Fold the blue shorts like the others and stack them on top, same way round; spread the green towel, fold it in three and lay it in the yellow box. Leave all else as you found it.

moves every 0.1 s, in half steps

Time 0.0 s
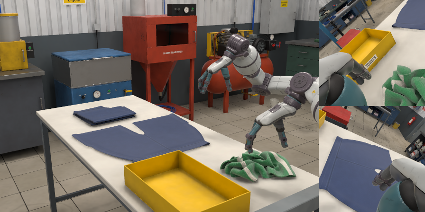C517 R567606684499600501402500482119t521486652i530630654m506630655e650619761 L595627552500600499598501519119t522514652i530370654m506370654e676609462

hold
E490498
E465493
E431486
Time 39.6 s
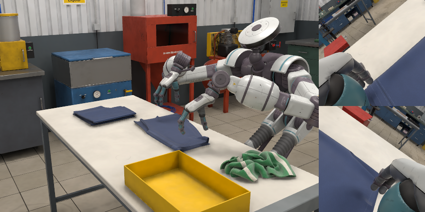C517 R507635738500600500417500444095t522499653i530613655m506616654e515631856 L536640633499600500596501529093t521498656i530386655m506384655e669616613

R496480494500496500500t500511500i500490500m500489500 L486504488503532504500i500510500m500511500
R495478493t500511500i500490500m500489500 L485504490503534504500t500498498i500510499m500511499
R495478493500496500500t500511500i500496500m500490500 L485506490500534504500t500495499i500509499m500511499e497502501
R496480494500496500500t500503500i500496500m500495500e497498487 L485506490500536504500t500491500i500503500m500505500
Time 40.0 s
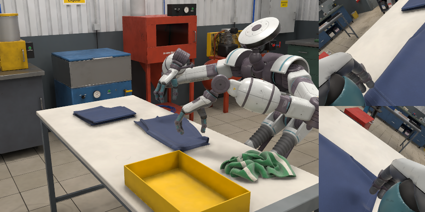C517 R506631736500600500419500442070t522513653i530603655m506603655e514629854 L532641631497600501600503505076t521494653i530398654m506397654e669617614

R496478494500496500500t500503500m500496500 L484506487503536504500t500490500i500503500m500503500
R496478494500496500500t500499500i500499500m500499500 L484506487503536504500t500497500i500503500
R495478493500496500500t500509500i500495500m500497500 L483506489501536503500t501487499i500511499m500506499
R497478492500496500500t500501500i500499500m500499500 L483504489501538503500t500499500i500500501m500501500
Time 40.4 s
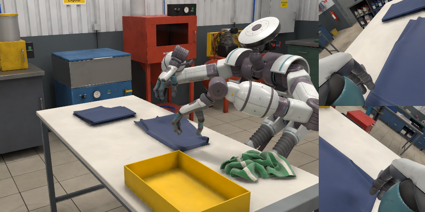C517 R505626735500600500420500439063t522516654i529599655m506600655e513628851 L529642629495600503597505478060t522483653i530405654m506401654e665619614

R497476492500496500500t500501500i500499500 L483506489501538503500t500498500i500499500m500500501
R496476494500496500500i500502500 L483506489501536503500i500495500m500498501
R495478493500496500500 L484506487501536503500
R496478494500496500500 L483506489501536503500
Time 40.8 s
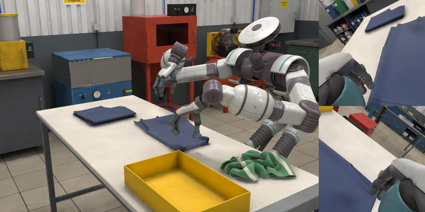C517 R505621734500600500422500437064t522515654i529600655m506600655e512625849 L525643626494600505587507452064t522484653i530400654m506400655e658622616

R496480494498496499500 L483506489501536503500
R496478494498496499500 L483506489501534503500e454498511
R496480494500496500500 L485506490501532503500
R496480494500496500500 L485504490499532502500
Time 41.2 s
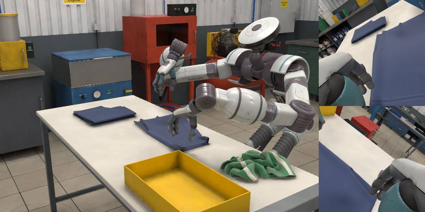C517 R504617732500600500424500435064t522515654i529600655m506600655e511624846 L522644624494600507573510432064t522484653i530400654m506400655e648622619

R496482494500496500500 L487504491500530500500
R496482494 L486504493500528500500
R496482496500498500500 L487504491499528502500
R497484496500498500500 L488504492499524502500
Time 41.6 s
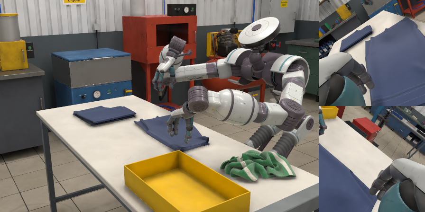C517 R503613731500600500426500433064t522515654i529600655m506600655e510621844 L519645623494599509556511418064t522484653i530400654m506400655e638622622

L493502496500514500500
hold
hold
hold
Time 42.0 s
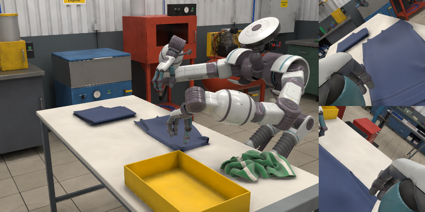C517 R503612731500600500426500433064t522515654i529600655m506600655e510621844 L519645622494599509553511416064t522484653i530400654m506400655e634621624

hold
R501500498
R504502497499500497500
R506502496496502496500
R509504496495502493500e501498507
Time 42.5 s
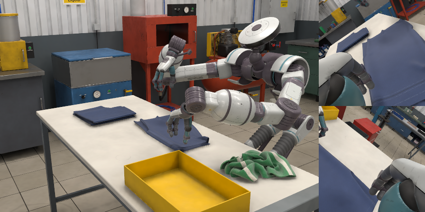C517 R504613730502600499425501433064t522515654i529600655m506600655e510622844 L519645622495599509553510416064t522484653i530400654m506400655e634621623

R513504493494504490500e501494512
R515504492494504486500e501496512
R520506492493506483500e502498510
R521508490491508482500e502500510
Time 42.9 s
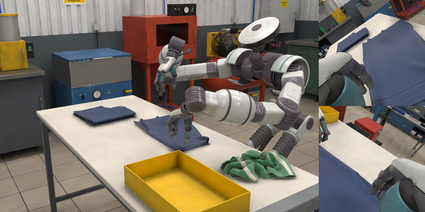C517 R508614729511599494424505436064t522515654i529600655m506600655e510620846 L519645622495599509553510416064t522484653i530400654m506400655e634621623

R523506489490508479500e502498514
R528506489489508477500e502498514
R530504488489510472500e502498514
R532504489488512470500e504498515
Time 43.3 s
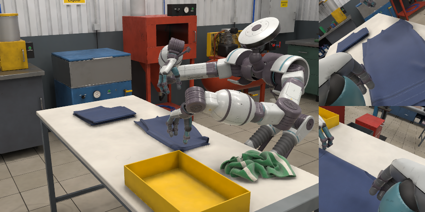C517 R514615726526595485421513440064t522515654i529600655m506600655e510620848 L519645622495599509553510416064t522484653i530400654m506400655e634621623

R532502489487514467500e504496518
R537502489489516463500e504496518
R539500488489518459500e504496518
R539496488490520457500e505496521
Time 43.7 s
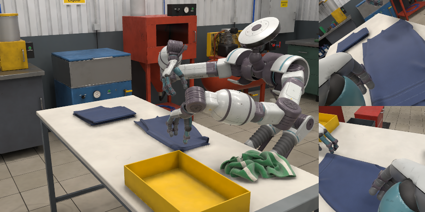C517 R523615723548584474420529448064t522515654i529600655m506600655e511619852 L519645622494599509553510416064t522484653i530400654m506400655e634621623

R538494490492522453500e504496522
R538490490492524449500e505494521
R538488492494526445500e506496523
R537484494497528443500e507494526
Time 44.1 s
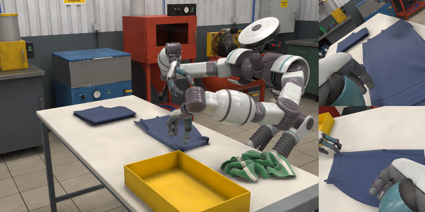C517 R532612720568561459427554459065t522515654i529600655m506600655e512618856 L519645622495599509553510416064t522484653i530400654m506400655e634621623

R534480495498528441500e508494524
R530476493500530437500e508494524
R525474495504532433500e508494529
R522472496506532429500e509494527
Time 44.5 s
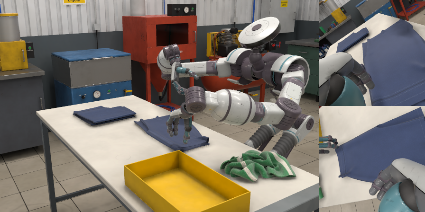C517 R539606718577527443450582473065t522515653i529600655m506600655e514616861 L519645622495599509553510416064t522484653i530400654m506400655e634621623

R518468496508532426500e509496527
R518462491508530421500e508498524
R521452486505524418500e506502519
R520446479498518419500e505506512
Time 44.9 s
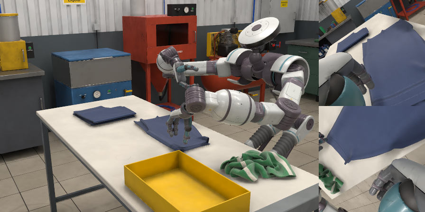C517 R543596715567489427498599483065t522515653i529600655m506600655e516616866 L519645622495599509553510416064t522484653i530400654m506400655e634621623

R512442477497516420500e504512506
R498444477499516417500e504514502
R483446476502518416500e504514506
R469452478504518415500e504512506
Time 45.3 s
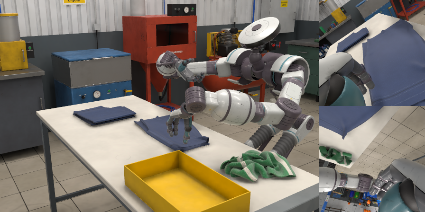C517 R542582709540455420552583479065t522515653i529600655m506600655e516617867 L519645622495599509553510416064t522484653i530400654m506400655e634621623

R458464477508518412500e504514506
R445476477509518411500e504514504
R436490477512518410500e504514504
R430506479516518410500e504514504
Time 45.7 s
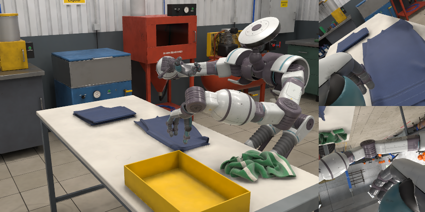C517 R530576704497449414589538474065t522515653i529600655m506600655e517619868 L519645622495599509553510416064t522484653i530400654m506400655e634621623

R426522479519518409500e504516504
R425538480521518408500e504516504
R428556484523518409500e504516504
R433570487525518410500e504514504
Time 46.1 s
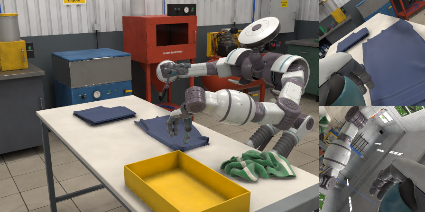C517 R513584700460479411591480464065t522515653i529600655m506600655e518621869 L519645622495599509553510416064t522484653i530400654m506400655e634621623

R440584490527516411500
R449592490528518413500
R458576477527522437500e493514479
R467530454524524483500e479508447
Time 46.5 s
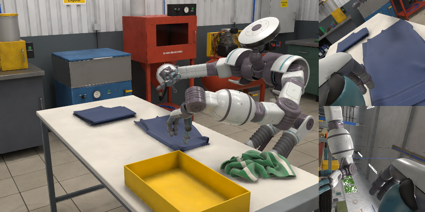C517 R501603697449523417561442446065t522515653i529600655m506600655e518624868 L519645623495599509553510416064t522484653i530400654m506400655e634621623

R476484436522520522500e471502423
R486462435522516540500e472498412
R495456439522514545500e475496411
R503456445523510543500e478496411
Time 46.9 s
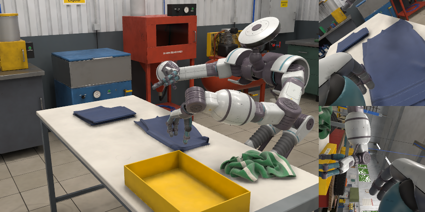C517 R496598685434522428563465431065t522515653i529600655m506600655e512623851 L519645622495599509553510416064t522484653i530400654m506400655e634621623

R508458448525508544500e479492411
R514458449526504542500e483488413
R520460452527502540500e487486415
R526460457526498538500e491486420
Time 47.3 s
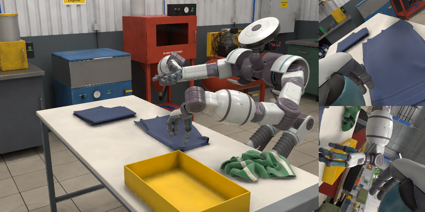C517 R498589675426514434566498425065t522515653i529600655m506600655e508621833 L519645622495599509553510416064t522484653i530400654m506400655e634621623

R530464463527496536500e494482423
R522474473532496525500e494472432
R504502493535502497500
R490530511534510468500
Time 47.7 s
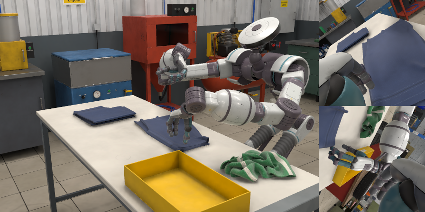C517 R502585669425518436566525429065t522515653i529600655m506600655e507615820 L519645622495599509553510416064t522484653i530400654m506400655e634621623

R485546521531516451500e497462487
R495554520530516444500e498470486
R504556515528518440500e500482478
R513558513526518439500e501494476
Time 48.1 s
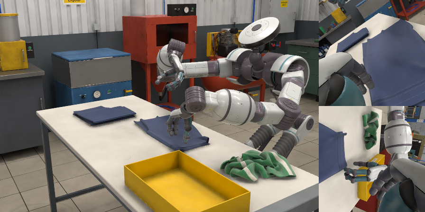C517 R501598674434557452566514426065t522515653i529600655m506600655e507610816 L519645623495599509553510416064t522484653i530400654m506400655e634621623

R519552512524518443500e501496476
R522544513525518445500e502500474
R524536514525516450500e502500479
R524528514522516455500e502496479
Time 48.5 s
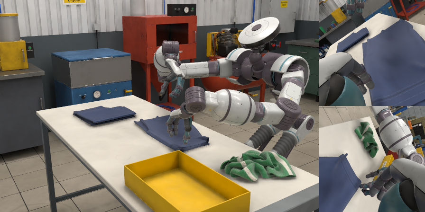C517 R507609678458586472559502419065t522515653i529600655m506600655e507610812 L519645622495599509553510416064t522484653i530400654m506400655e634621623

R522524513521514459500e502498483
R523518512521512463500
R521514511518510469500
R520510510516510472500
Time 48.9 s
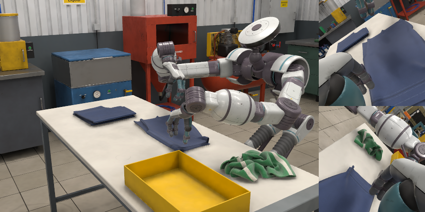C517 R513614681481597487552499414065t522515653i529600655m506600655e507610808 L519645622495599509553510416064t522484653i530400654m506400655e634621624

R517506511514508476500
R513504509513506479500
R513502506510506485500
R509502504508504488500
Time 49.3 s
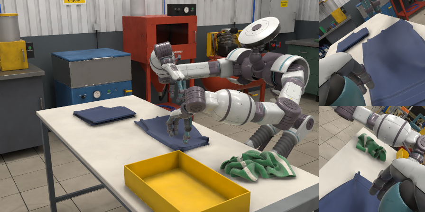C517 R517615683496600497547499412065t522515653i529600655m506600655e507610806 L519645622495599509553510416064t522484653i530400654m506400655e634621624

R507500504506502492500
R504500502504502496500
R502500501
hold
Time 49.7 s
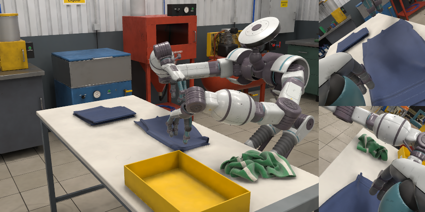C517 R518615684500600500546500411065t522515653i529600655m506600655e508610805 L519645622495599509553510416064t522484653i530400654m506400655e634621624

hold
hold
R503502495
R507506486
R513510478500498500500
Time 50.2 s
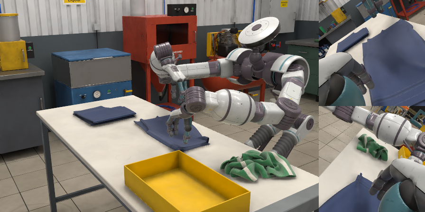C517 R519616682500600500546500411065t522515653i529600655m506600655e508610804 L519645622495599509553510416064t522484653i530400654m506400655e634621624

R519514471502498501500e504496475
R523518462502498501500e505496467
R526520457502498501500e507500459
R528524453502496501500e509506455
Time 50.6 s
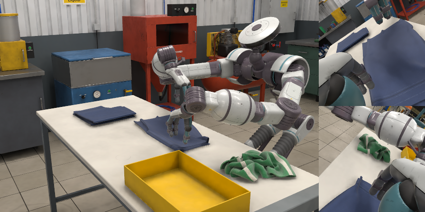C517 R524620674499600502548502412065t522515653i529600655m506600655e509610798 L519645622495599509553510416064t522484653i530400654m506400655e634621623

R530528450502496501500e511506452 L500502500
R531532446502496501500e513506451
R534534445502496501500 L502500501
R535538444501496503500 L501500503
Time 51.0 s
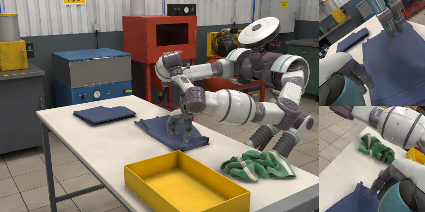C517 R530627663499600504550504414065t522515653i529600655m506600655e512611787 L519645623495599509553510416064t522484653i530400654m506400655e635621623

R533540443501496503500 L501502503
R532544445504496502500 L501502503
R531546446504496502500 L502502501
R532546449e520512456 L504504502
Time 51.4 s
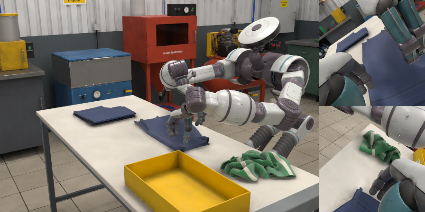C517 R537636651497600506553507415065t522515653i529600655m506600655e516615775 L519645623495599509553510416064t522484653i530400654m506400655e635622623

R532546449501498503500e520508456 L503506504
R529548452503498504500 L502510505
R527548455503500504500 L502514505500502500500
R519548467 L503520504
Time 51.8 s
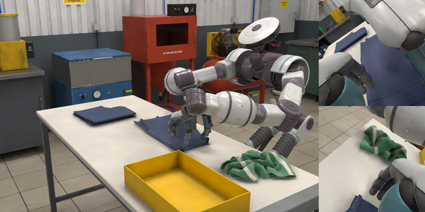C517 R543646641496600509553510416065t522515653i529600655m506600655e521617766 L520648624495599509553510416064t522484653i530400654m506400655e636623623

R513544479501500503500 L501522503e507504499
R504540491 L501524503
R504536496 L502526501
R501532498 L502530501
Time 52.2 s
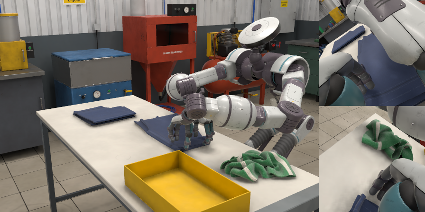C517 R544654640495599509553511416065t522515653i529600655m506600655e523621763 L520653624495599509553510416064t522484653i530400654m506400655e637625623

R500526500 L500528500
R500518500 L500522500
R500514500 L500516500
hold
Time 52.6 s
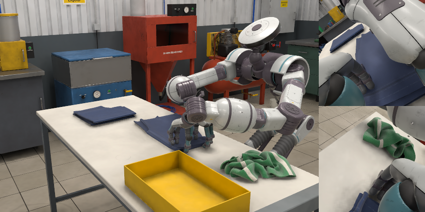C517 R544657639495600508553510416064t522515653i529600655m506600655e523623764 L520657624495600508553510416064t521484653i530400654m506400655e637627623

hold
Ri501501500 Lt500501500
hold
Rt500502500i501499500m500498500 Lt500498500i500502500m500502500
R498508504504500502500t500505500i500495500m500495500 L497508501504500502500t500495500i500505500m500505500
R497508505 L496508504m500505500
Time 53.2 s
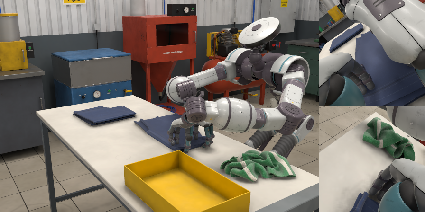C517 R544657639495600508553510416062t522517654i529600654m506598654e523624764 L520657624495600508553510416062t521484653i530402654m506402655e637627623

R494508508505500503500t500505500m500495500 L494508508505500503500i500505500m500505500
R493508510t500504500m500495500 L493508510i500505500m500505500
R493508510507498504500t500504500m500495500 L493510510504500504500m500505500
R493510510t500504500i501500500m500495500 L491510509504500504500i500504500m500505500
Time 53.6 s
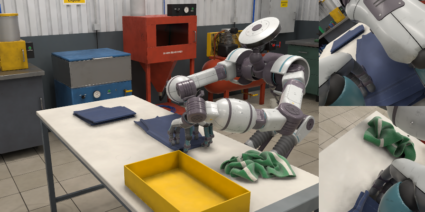C517 R543657641494599510553511416053t522522654i529600655m506592654e523623764 L519656625493599510553512416057t521485653i530408654m506408655e637628623

R492510507507500504500t500504500m499495500 L492510507507500504500i500504500m500505500
R492510507t499504500m499495500e498488499 L491510509i500504500m500505500
R494512508507500504500t499504500i500499500m500495500 L494512508505500503500t500493500i500504500m500505500
R494512508t500504500i500499500m500495500 L494512508507500504500i500504500m500505500
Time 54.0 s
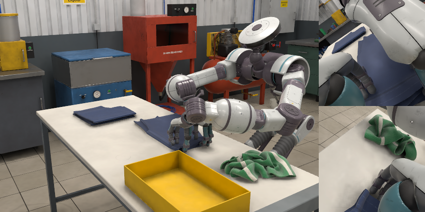C517 R543657642493599512552514416048t521527654i530605654m506586655e522621765 L518656627492599511553514416052t521486653i530413654m506414655e637628624

R492512507506498505500t500504500i500499501m500494500 L494512508507500504500t500492500i500504500m500505500
R492512507506498505500t500504500m500494500 L492514507507500504500i500504500m500505500
R492514507509500504500t500504499i500499500m500494499 L494514508507500504500t501491500i500504500m500505500
R492516507509500504500t500504500i500501500m500494500 L493514510507500504500i500504500m500505500
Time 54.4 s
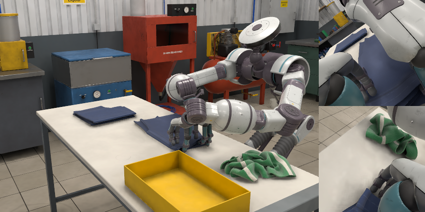C517 R542656643492599513552516416042t521532653i529609655m506580655e522620765 L518656627491599513553516417047t520486653i530418654m506421655e637629624

R492516507t500504500m500494500 L491516509507500504500t501490500i500504500m500505500
R492516507508498506500m500495500 L491516509507500504500i500504500m500506500
R493518505t500503500i501499501m500494500 L492516507509502504500i500504500m500506500
R493518505509500504500t500503500m500494500 L492518507t501489500i500504500m500506500
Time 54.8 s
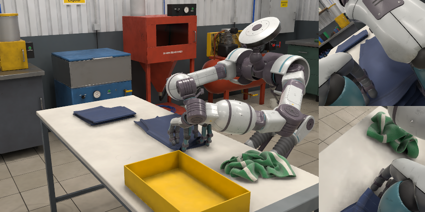C517 R542656644491598515553518417037t522536653i529613654m506574655e522619764 L518655629490598515552518417041t520487654i530423654m506428655e637630624

R493520505509500504500t500503500i501499501m500494500 L492518507509500504500t501488499i500504500m500506499
R493520505510500507500t500503500i501499500m500493499 Li500504500m500506499
R493520505t500504500i501500500m500493499 L493520505509500504500t501487500i500505500m500505500
R493522505511500505500i500499500m500493499 L493518505t501488500i500505500m500505500
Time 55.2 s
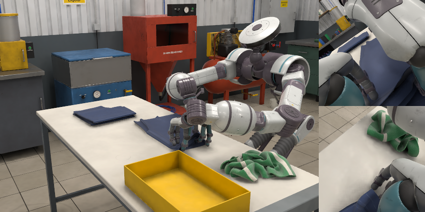C517 R541656644490598516552519417032t522539654i530616654m505566655e522619764 L517655629489598517552521417032t521484653i530428655m506435654e637630624

Rt500504500m500494500 L493520505507500504500i500505500m500505500
Rt500505499 Lt501487500i500505500
Rt500506499m501497499 Lt501487500i500505500
Lt501486500i500505500
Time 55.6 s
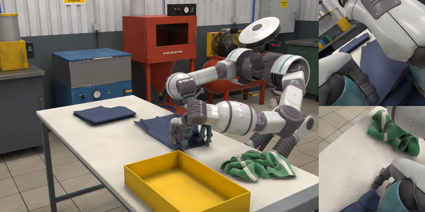C517 R541656645490598517552520417030t522540654i529617654m505564657e522619764 L517655629488598518552521417024t521481654i530434655m506439655e637631624

Rt500505498i500494501m501495497 Lt501484499i500505499
Rt501512496i500488501m501492496 Lt500483499
Rt501519493i500483501m501489494 Lt500484499
Rt501519493i500482501 L494518504t500486499
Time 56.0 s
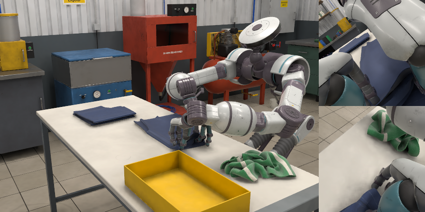C517 R541656644490598517552520417023t523546652i529616654m506564656e522619764 L517656629488598518552522417011t521470654i530439654m506439655e637631624

Rt501516494 Lt501487499
Lt501487499
Lt501492499i500499501
Lt501484496i500505498m500503498
